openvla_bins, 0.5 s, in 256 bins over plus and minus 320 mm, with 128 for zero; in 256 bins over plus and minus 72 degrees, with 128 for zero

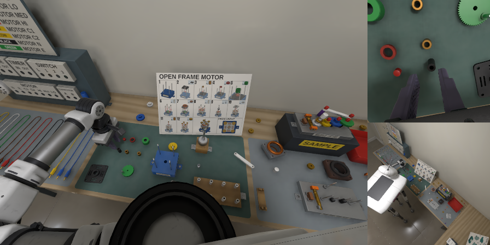R -302 92 679, 1 62 79, -15 78 -61, 28. Base. Head -9 52. Camera 664, 0 -61 -79

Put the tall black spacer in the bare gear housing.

128 129 129 128 128 128 64 128 128 128 128 128
